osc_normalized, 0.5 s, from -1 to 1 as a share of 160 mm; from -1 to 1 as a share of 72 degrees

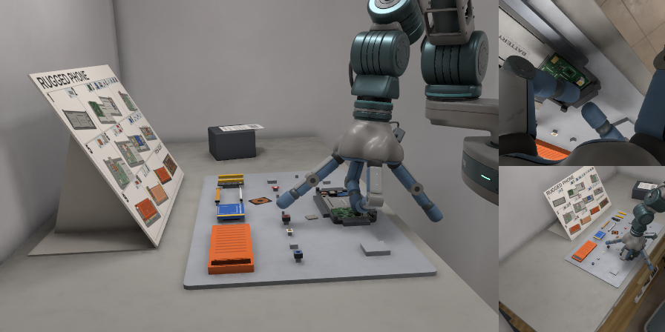R 416 205 13, 13 11 -99, -11 99 10, 11, tips 0 -17 133, 124 0 138, 0 13 128, -125 0 138. Camera 525 933 286, 9 -97 -24, -100 -8 -4

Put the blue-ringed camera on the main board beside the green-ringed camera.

[0.021, 0.022, 0.216, 0.001, 0.000, 0.006, 0.91, 0.000, 0.027, -0.033, 0.000, 0.000, 0.000, 0.000, 0.000, 0.000, 0.000, 0.000, 0.000]
